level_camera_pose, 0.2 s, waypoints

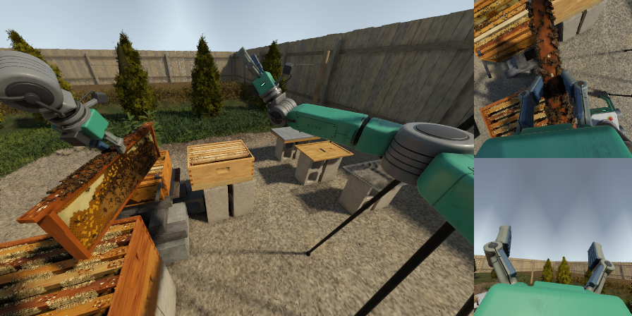R 29 -20 591, -57 -77 27, 33 9 94, 116. L -355 218 403, -3 86 52, 100 0 5, 28. Base. Camera 1267, 0 52 85, 100 0 0
R507495398443423527533509594116 L411555351497586552600500505028 B500500500

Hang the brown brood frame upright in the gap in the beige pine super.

R507495398443423527532509594116 L411554351497585552600500505000 B562501501
